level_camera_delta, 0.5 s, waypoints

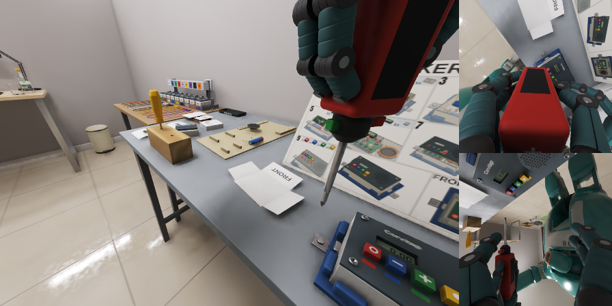R 226 64 48, -82 57 -7, 8 -2 -100, 111, tips 0 -65 145, 12 64 146, -12 64 146. L 107 2 133, 2 100 0, 99 -2 15, 35, tips 0 26 145, 12 -27 146, -12 -27 146. Base. Head 35 28. Camera 246, 0 47 88, 100 0 0

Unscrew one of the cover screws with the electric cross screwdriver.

R500500500500500500501t500500500i500501500m500501500 L534521463500508500485t500464482i500532487m500532487
